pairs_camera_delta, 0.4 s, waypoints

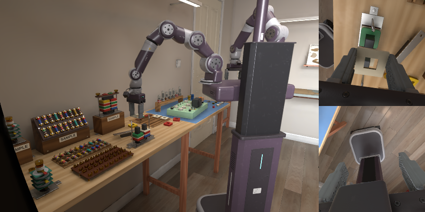R 536 -185 1452, 0 97 26, 99 -4 15, 94. L -126 49 1095, 0 96 26, -80 -16 57, 53. Base. Camera 498, 0 -97 -26

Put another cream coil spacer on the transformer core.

R: position x=+0 y=+0 z=+1 | L: position x=-3 y=+47 z=-2 rotation rx=-0.7 ry=+0.4 rz=-0.1 grip=-10 | base forward=-1 left=+1 turn_left=+0.0
